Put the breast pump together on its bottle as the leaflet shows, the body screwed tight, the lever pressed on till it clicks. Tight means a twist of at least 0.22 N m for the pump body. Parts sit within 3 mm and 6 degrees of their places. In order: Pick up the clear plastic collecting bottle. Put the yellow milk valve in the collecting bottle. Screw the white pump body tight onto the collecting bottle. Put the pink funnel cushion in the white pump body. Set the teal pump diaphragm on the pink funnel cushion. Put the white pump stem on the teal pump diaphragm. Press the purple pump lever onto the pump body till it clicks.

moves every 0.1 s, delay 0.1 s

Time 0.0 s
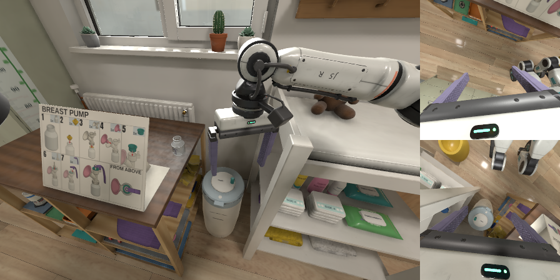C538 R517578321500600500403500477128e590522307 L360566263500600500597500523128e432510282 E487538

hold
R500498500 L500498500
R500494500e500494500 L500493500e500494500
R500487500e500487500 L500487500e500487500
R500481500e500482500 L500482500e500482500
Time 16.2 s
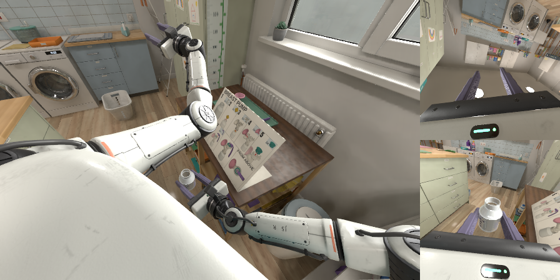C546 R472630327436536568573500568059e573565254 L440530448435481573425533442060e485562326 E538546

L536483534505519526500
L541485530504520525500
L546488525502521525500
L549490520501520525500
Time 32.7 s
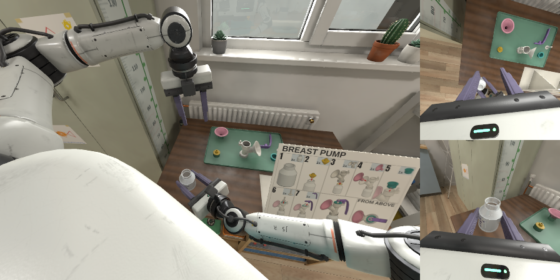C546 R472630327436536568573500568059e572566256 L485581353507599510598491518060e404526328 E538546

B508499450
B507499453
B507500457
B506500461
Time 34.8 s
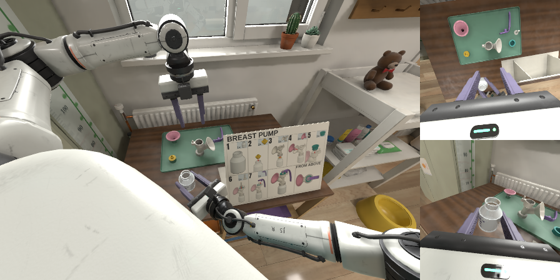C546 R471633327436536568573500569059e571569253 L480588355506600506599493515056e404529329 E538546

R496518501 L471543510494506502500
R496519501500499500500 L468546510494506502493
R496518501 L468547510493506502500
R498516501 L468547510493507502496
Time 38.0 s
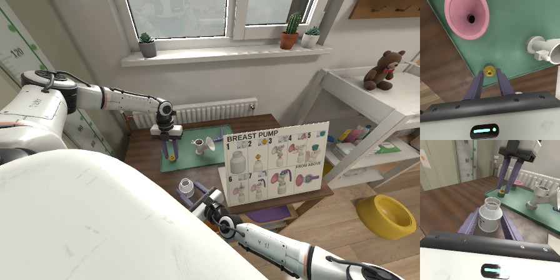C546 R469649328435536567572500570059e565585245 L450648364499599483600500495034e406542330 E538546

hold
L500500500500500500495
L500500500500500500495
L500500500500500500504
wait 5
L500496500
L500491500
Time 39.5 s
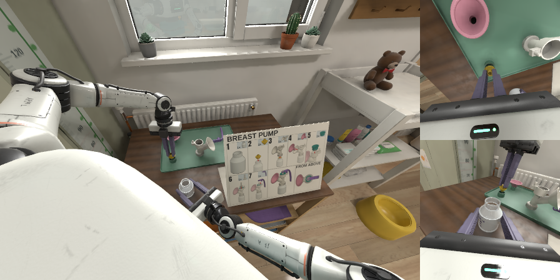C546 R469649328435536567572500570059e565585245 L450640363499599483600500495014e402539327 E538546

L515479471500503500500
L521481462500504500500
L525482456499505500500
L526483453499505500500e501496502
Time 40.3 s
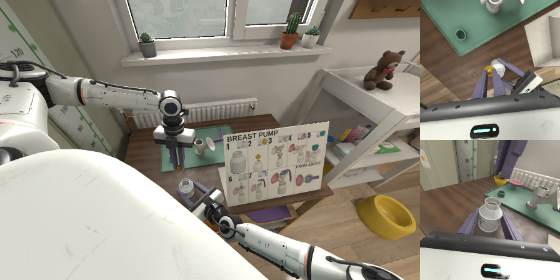C546 R469649328435536567572500570059e565585245 L468624332497599484599501483014e400536326 E538546

L509504484
L503508494
L500508498
L500505500
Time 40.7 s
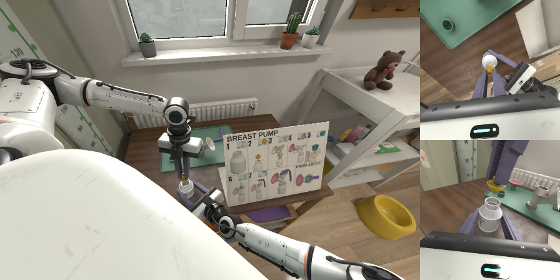C546 R469649328435536567572500570059e565585245 L472624323496599484598501480014e403537328 E538546

hold
L500501500
hold
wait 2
L500501500
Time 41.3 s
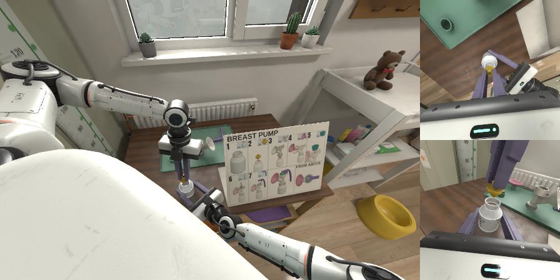C546 R469649328435536567572500570059e565585245 L472626323496599483598500480014e403537329 E538546

L500503500
L500506501
L500508501
L500510500
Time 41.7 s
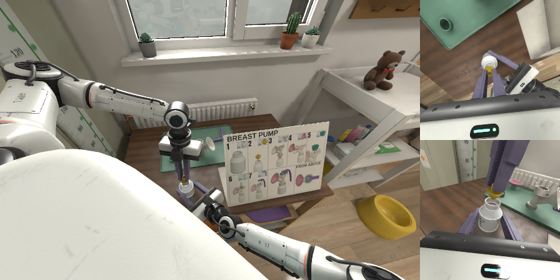C546 R469649328435536567572500570059e565585245 L472628323496599483598500480014e404537329 E538546

L500510500
L500510500
L500509500
L500506500
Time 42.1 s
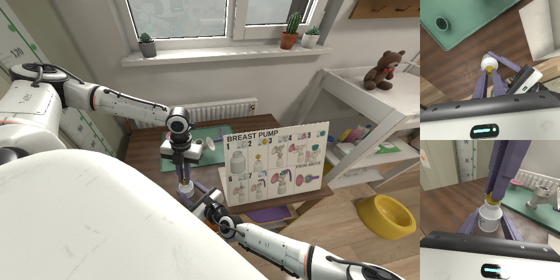C546 R469649328435536567572500570059e565585245 L472632323496599483598501480014e405538330 E538546

L500504500
hold
hold
L500501500500500500515
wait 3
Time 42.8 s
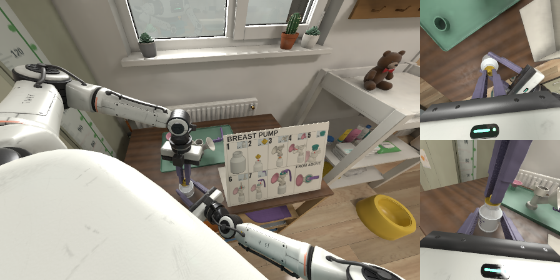C546 R469649328435536567572500570059e565585245 L472634323496599484598501480014e405539330 E538546

hold
hold
hold
hold
L500496500
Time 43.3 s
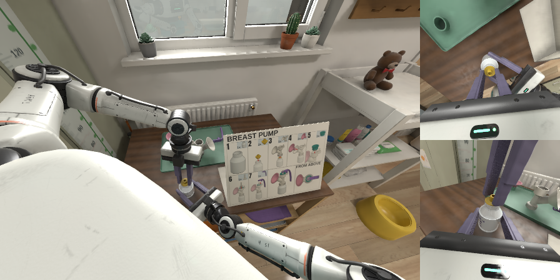C546 R469649328435536567572500570059e565585245 L472634323496599484598500480029e405539330 E538546

L500491500
L501486501
L501482504500498500500
L503481513502490501500
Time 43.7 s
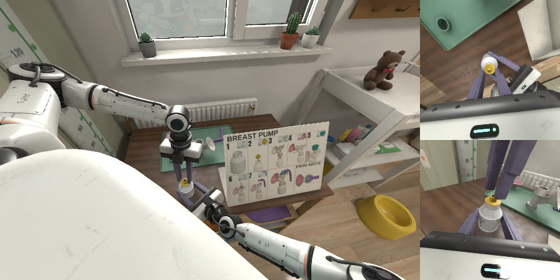C546 R469649328435536567572500570059e565585245 L473629324496599484598500481029e404538329 E538546

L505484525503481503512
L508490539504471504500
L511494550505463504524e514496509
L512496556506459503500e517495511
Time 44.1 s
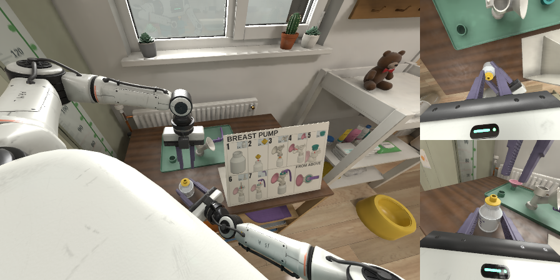C546 R469649328435536567572500570059e565585245 L475623337497599488599505516038e405537330 E538546

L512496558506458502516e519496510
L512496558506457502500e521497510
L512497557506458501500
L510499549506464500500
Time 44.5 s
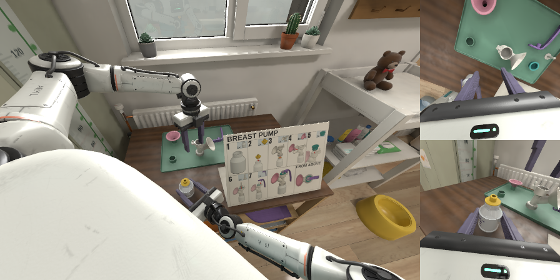C546 R469649328435536567572500570059e565585245 L481621363499600494568505574064e414535335 E538546

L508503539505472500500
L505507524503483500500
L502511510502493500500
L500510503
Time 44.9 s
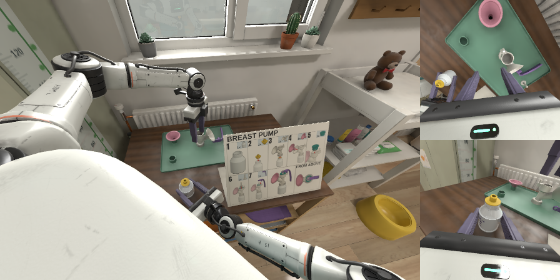C546 R469649328435536567572500570059e565585245 L484623377500600499537501593064e422536338 E538546

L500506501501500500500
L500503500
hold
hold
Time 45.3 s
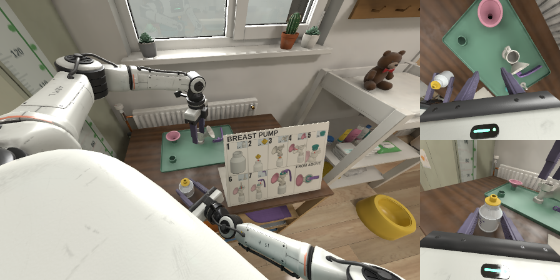C546 R469649328435536567572500570059e565585245 L484625377500600500536500593064e423537338 E538546

hold
hold
L500500507500496500500
L500500516500490500500
L500500529500482500500
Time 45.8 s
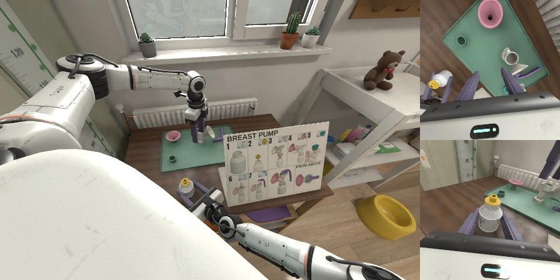C546 R469649328435536567572500570059e565585245 L484625379500600500532500595064e424537338 E538546

L500501539500477500500
L500505537500478500500e529504506
L500509530501482500500
L500513519501488500500
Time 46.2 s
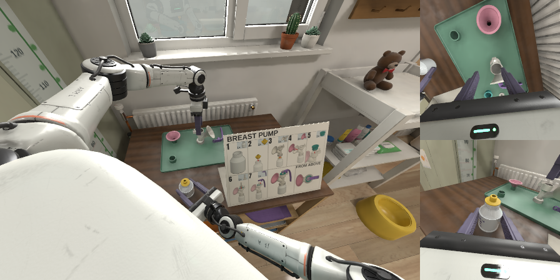C546 R469649328435536567572500570059e565585245 L484627394500600499500501600064e434539341 E538546

L500518509501495500500
L500520503501499500500
L500519501
L500514501
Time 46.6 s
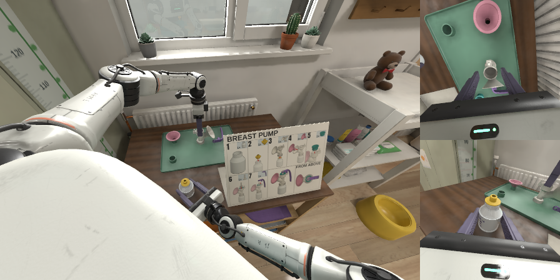C546 R469649328435536567572500570059e565585245 L484634398500600500493500600064e440543341 E538546

L500509500500500500460
L500504500500500500460
L500501500500500500460
hold
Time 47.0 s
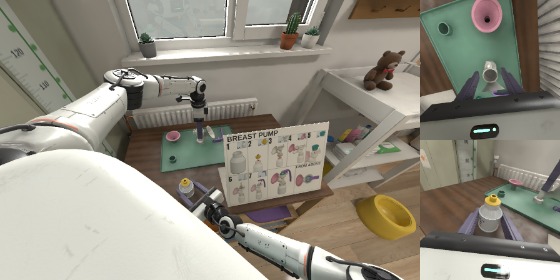C546 R469649328435536567572500570059e565585245 L484638398500600500493500600064e442546341 E538546

L500500500
L500500500500500500460
L500500500500500500490
L500500500500500500490
L500500500500500500490
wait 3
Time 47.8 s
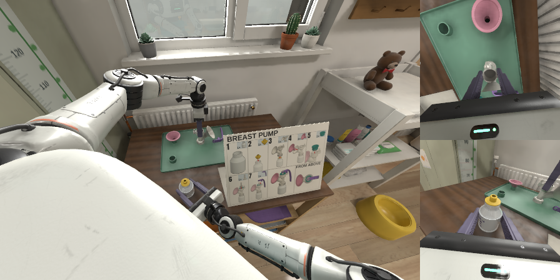C546 R469649328435536567572500570059e565585245 L484638398500600500493500600041e442546341 E538546

hold
L500496500
L500491500
L500483500
L500477498500501500500
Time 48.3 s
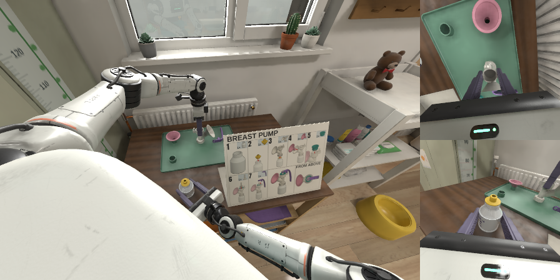C546 R469649328435536567572500570059e565585245 L484635398500600500493500600041e441545341 E538546

L499475490500506500500
L497477479500512500500e474482498
L494480466500519500500
L492484454499526500500
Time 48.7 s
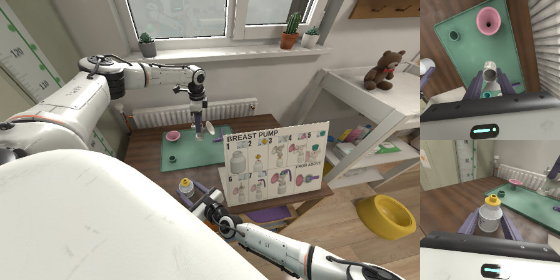C546 R469649328435536567572500570059e565585245 L483624391500600501506499600041e433538340 E538546

L492486447498530500500
L492486444498532500500
L491487443499533501500
L491487443499533501500
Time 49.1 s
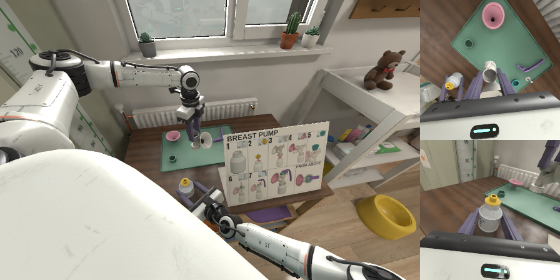C546 R469648328435536567572500570059e565585245 L479617368500600501550499586041e415534335 E538546

L492487443498532501500e475496486
L492487444498532501500e479496487
L491487444499533501500e482499488
L492488446499532500500e484500488
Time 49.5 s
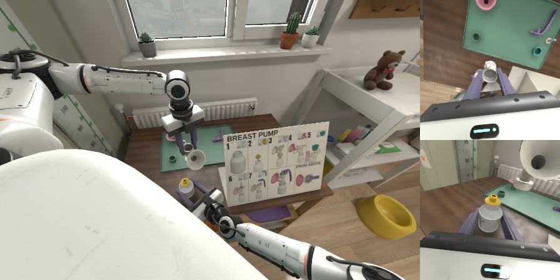C546 R469649328435536567572500570059e565585245 L476611343500600501586499552041e404533329 E538546

L493493454498526500500
L494499466498519501500
L497505480499511501500
L499508492499505500500
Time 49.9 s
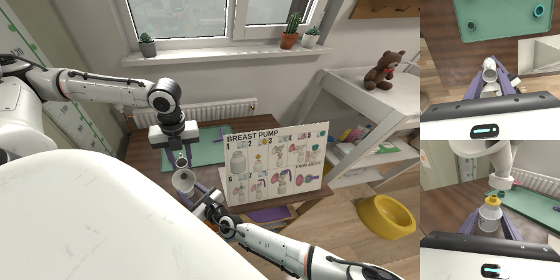C546 R469649328435536567572500570059e565585245 L473609325500600501598500519041e398534325 E538546

L500508498
L500506500
hold
hold
